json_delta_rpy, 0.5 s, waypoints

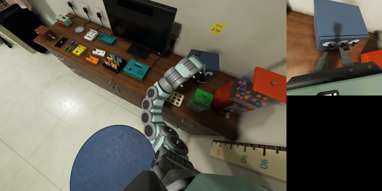R 333 -575 162, -1 -62 -79, -73 -53 43, 39. Base. Camera 263 -36 742, 28 -23 -93, -64 -76 0

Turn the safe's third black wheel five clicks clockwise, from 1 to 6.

{"arm": {"position": {"x": -8.1, "y": -3.1, "z": -3.9}, "rotation": {"roll": -12.0, "pitch": 18.7, "yaw": -3.9}}, "base": {"forward": 0.1, "left": 0.2, "turn_left": 0.0}}
